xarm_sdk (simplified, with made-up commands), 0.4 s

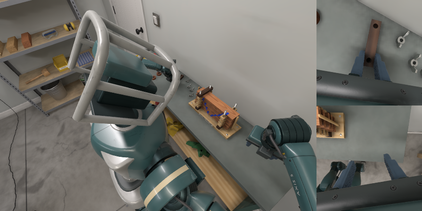R 375 -278 218, 25 7 -97, 26 -97 0, 64. L 504 388 19, 48 13 -87, 26 -96 0, 21. Base. Camera 6 -294 750, 27 59 -76, 84 -53 -11
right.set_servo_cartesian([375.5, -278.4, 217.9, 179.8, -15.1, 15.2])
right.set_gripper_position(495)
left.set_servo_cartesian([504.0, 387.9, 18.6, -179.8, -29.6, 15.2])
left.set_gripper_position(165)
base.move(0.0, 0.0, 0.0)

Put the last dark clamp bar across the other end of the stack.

right.set_servo_cartesian([375.7, -278.3, 217.8, 179.8, -15.1, 15.2])
left.set_servo_cartesian([504.0, 388.0, 28.6, -179.8, -29.6, 15.2])
left.set_gripper_position(0)
